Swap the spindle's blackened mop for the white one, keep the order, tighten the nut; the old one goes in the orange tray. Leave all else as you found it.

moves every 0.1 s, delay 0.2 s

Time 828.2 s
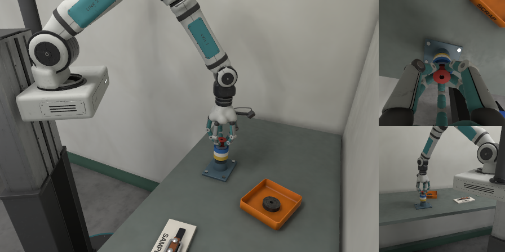C527 R531625468500600500407500463031t500476647i523493647m513520647r485519647l477492648e469481461

R499500499500456500500t500498499i502499499m502502499r499502499l498500499
R498499499500449500500t500493500i507497500m504505500r496506499l493498499
R498499499500448500500t500489499i511496500m507509500r494509499l489498499
R499499499500447500500t500492500i508497501m505506501r496507500l492498500
R500499499500447500500t500497500i504499500r498503500l496499500
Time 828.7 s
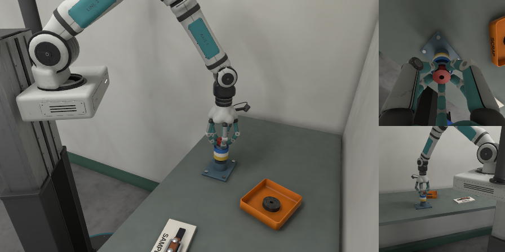C527 R530625468500600500454500411040t500471646i527492646m516523646r483522646l473491646e469481461

R500499499500447500500
R499499499501448500500i499500500
R499499499501448500500m500499500
R499499499500447500500r500500501
R499499499500447500500
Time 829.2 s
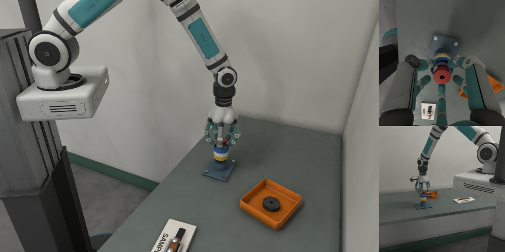C527 R530625468500600500548500413051t500466646i532490646m520528647r480527646l468490646e469481461

R499499499500447500500
R499499499500448500500
R499499499500448500500
R500499499500447500500
R500499499500447500500
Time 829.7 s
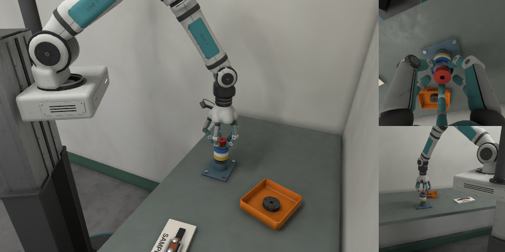C527 R530625468500600500600500493051t500466646i532490646m520527647r480527647l468490646e469481461

R499499499500447500500
R498499499500448500500
R499499499500448500500
R499499499500447500500
R499499499500447500500
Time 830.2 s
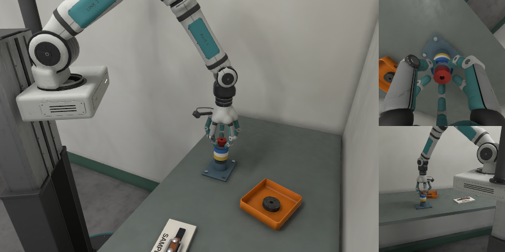C527 R530625468500600500561500579051t500466646i532490646m520527647r480527647l468490646e469481461

R499499500500447499500
R499499500500448499500
R499499499500448500500
R499499499500447500500
R499499499500448500500t500501500m499499500r502498499l501500500
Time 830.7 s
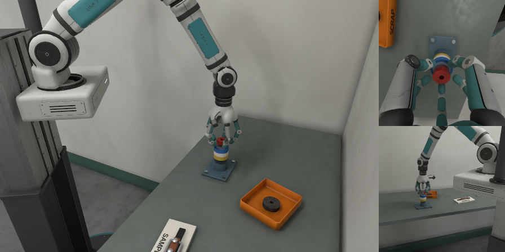C527 R530625468500600500467500594051t500466646i532490646m520527647r480527647l468490646e469481461

R499499499500457500500t500504500i496501500m497496500r504495499l504501500
R499499499500468500500t500508500i493502500m495494500r505493500l507502500
R499499499500480500500t500510500i490503500m493492500r506491500l510503500
R499499499500490500500t500511500i489504500m493491500r507491500l511504500
R499499499500498500500t500504500i491503500m497495500r503496500l510503500
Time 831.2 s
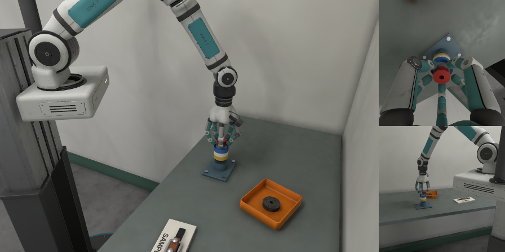C527 R530625468500600500410500544040t500472646i528491646m517523647r484523647l472491647e469481461

R499500499500503500500t500501500i499500500m499498499r502498499l501500500
R499500499500508500500t500510494i487504492m491487491r510487491l513504492
R499500499500512500500t500520488i474508482m483476481r517476481l526508482
R499500499500509500500t500527482i466512473m477470472r522468472l536511473
Rt500526484i467512475m477471474l534510475
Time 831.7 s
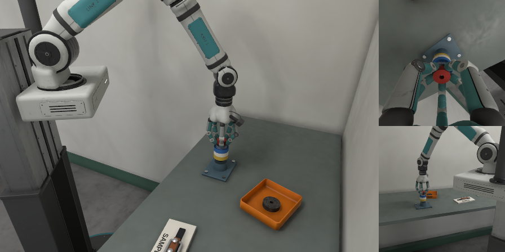C527 R531625468500600500411500546030t500477647i522492646m514518647r487519647l477493647e469481461

Rr520469475
Rl533509476
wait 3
R499497499
Ri468513476m477473475l534508476
hold
hold
R499497499500515499500
R499498499500530499500
R499498499500540500500r519469474
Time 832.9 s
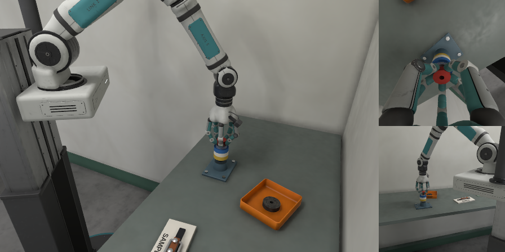C527 R531625468500600500414500551028t500478646i521492645m513518646r487519646l478494646e469481461

R499497499500545500500
R499498498500547500500
R499498498500548500500
R499497499500548500500
R499498499500548500500
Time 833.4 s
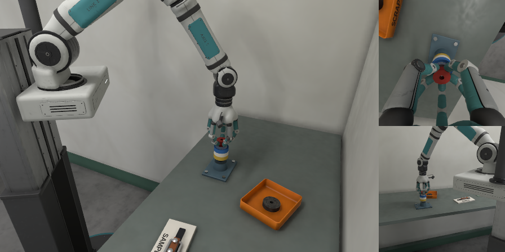C527 R531625468500600500470500595028t500478646i521493645m513518646r487518646l478493646e469481461

R499498498500548499500
R499497498500548499500i469514476m477473475
R499498498500548500500
R499498498501546500500
R499497498501539500500
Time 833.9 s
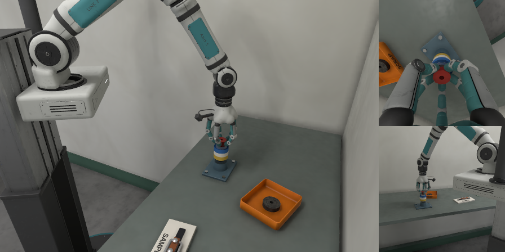C527 R531625468500600500556500583028t500478646i521493645m513518646r487518646l478493646e469481461

R499497498500531500500
R499498498500527500500
R499497498500526500500
R499497498500526500500
R499497498500526500500
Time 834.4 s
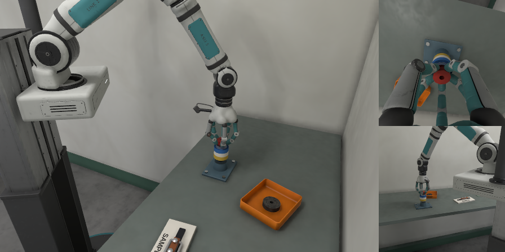C527 R531625468500600500596500528028t500478646i521493645m513518646r487518646l478493646e469481461

R499497498500526500500
R499497498500527500500
R499497498500527500500
R499497498500526500500
R499497498500526500500
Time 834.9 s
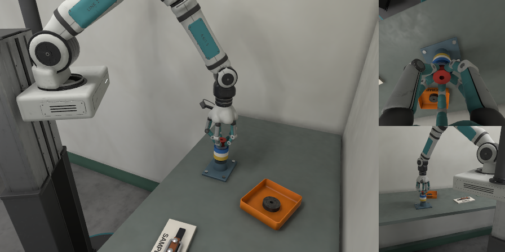C527 R531625468500600500598500479028t500478646i521493645m513518646r487518646l479493646e469481461

R499497498500526500500
R499497498500526500500
R498497498500526500500
R498497498500526500500
R499497498500526500500
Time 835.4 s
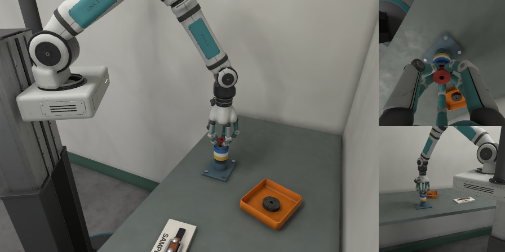C527 R531625468500600500576500435028t500478646i521493645m513518646r487518646l478493646e469481461

R498497498500526500500
R498497498500527500500
R498497498500527500500
R498497498500526500500
R498497498500526500500m476473475r518468474l534508475
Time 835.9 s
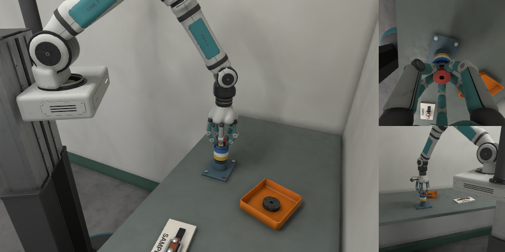C527 R531625468500600500541500409028t500478646i521493645m513518646r487518646l479493646e469481461

R499497498500527500500
R499497499500527500500
R498497499500526500500
R498497499500526500500
R498497499500527500500
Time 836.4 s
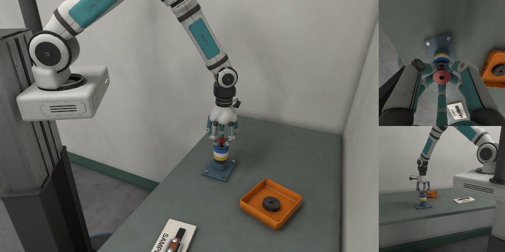C527 R531625468500600500488500401028t500478646i521493645m513518646r487518646l478494646e469481461

R499497498500527499500m475475475l534506475
R499497498500526499500
R499497499500520500500i470518476m473477476r514466475l535503476
R499497499500513500500i470520475m472478475l535501476
R499497499500510500500
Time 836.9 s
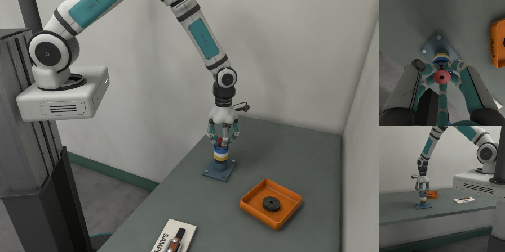C527 R531625468500600500443500418027t500478646i520490645m516515646r490519646l478496645e469481461

R499497499501510500500i471521475m470479475r512465474l536499475
R499497498501511500500
R499499499500500500500t501525484i471522475r511464474l536498475
hold
Ri472522476m470479476r511464474
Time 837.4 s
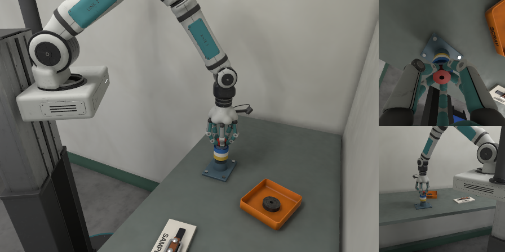C527 R531625468500600500429500430027t500478646i520490645m516515646r491519646l479495645e469481461

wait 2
Rt501524485i471518476m474477476r514466474l534504476
Rt500512494i485508491m487488491r508484490l517502491
Rt500499500i500499500m500499500r501500500l500501500
Rm500501500r500501500l499500500
Ri501500500m500501500r499500500
Rt500500499
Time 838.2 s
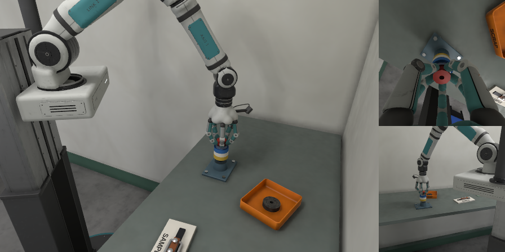C527 R531625468500600500432500427029t500477646i521492646m514517646r488519646l478493646e469481461

Rt500499499i501501499m500501499r499500499l500499499
Rt500495500i505500500m502505500r496504500l496497500
Rt500490500i510499500m505509499r492508499l491496500
Rt500492501m504508500r493507500l491497501
Ri505499501r496504501l494499501
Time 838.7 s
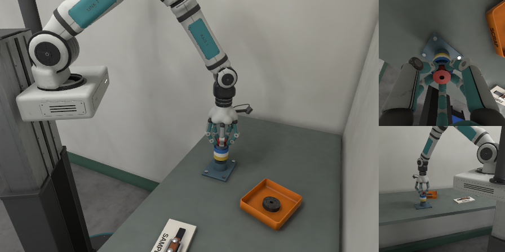C527 R531626468500600500431500427037t500473646i525491646m516521646r486522646l475492645e469481461

Rm501502501r499501501
Rt500499501i501499501m501502501r499501501l498500501
R499493499t500495500i505498500m503504501r497503500l495498500
R499485499i504498500l496498500
R499477499500500499500t500497500i503499500l497499500
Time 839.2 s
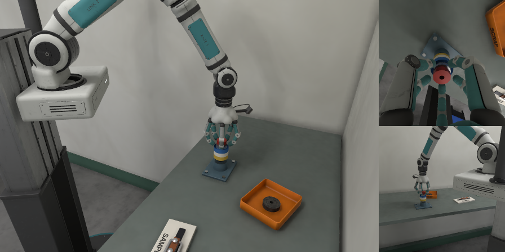C527 R530625468500600500431500427052t500466647i532490647m520528647r480528647l468490647e469481461

R499471499500500498500t500496500i504499500m503504500r497504500l496499500
R498462499501500494500t500493500i507498500m504506500r496506500l493498500
R498453499502500489500t500490500i510497500m506508500r494508500l490497500
R497449499502500484500t500489500i511496500m507509500r493509500l489496500
R497450499502500482500t500489500i512496500m507509500r493510500l489496500
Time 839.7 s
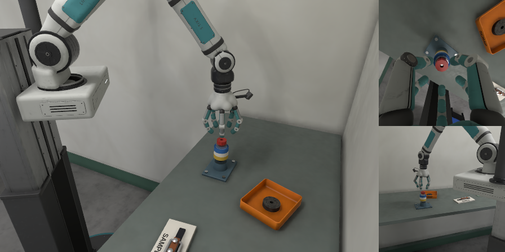C527 R531610468507600501431505427068t500457647i539487647m525534647r475534647l460487647e461472460

R497455499502500482500t500490500i511496500m507509500r494509500l489496500
R498459498502500483500t500493500
R498468498501500485500i504499500
R499477499501500489500l498500500
R499487500501500494500r499501500
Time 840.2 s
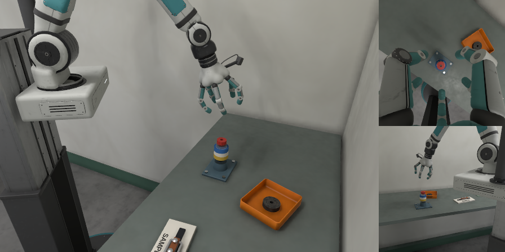C527 R530587468536593504436527428096t500444647i553482647m533545647r467545647l447482647e436456458

hold
hold
hold
hold
hold
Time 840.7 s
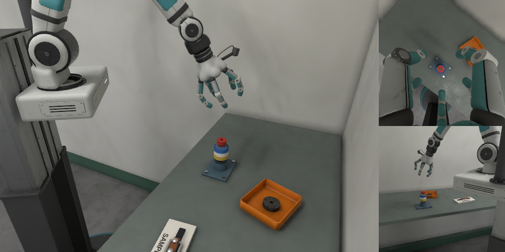C527 R531580468546589505440535428099t500442647i555482647m534547647r466546647l445482647e430453457

R498500498
hold
hold
hold
hold
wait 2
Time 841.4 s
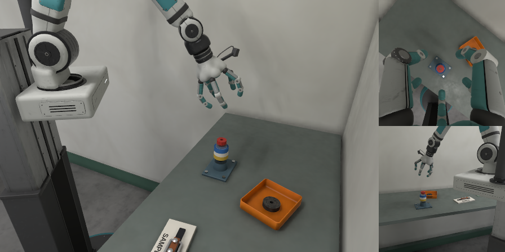C527 R530581468546589505440535428099t500442647i555482647m534547647r466546647l445482647e430453457

hold
R499499499
hold
hold
hold
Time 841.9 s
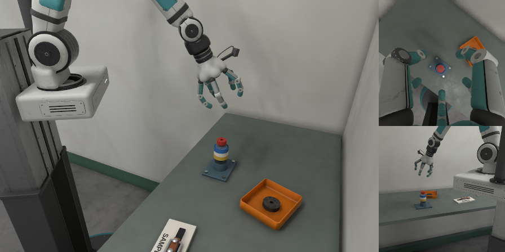C527 R530581468546589505440535428099t500442647i555482647m534547647r466546647l445482647e430453457

done
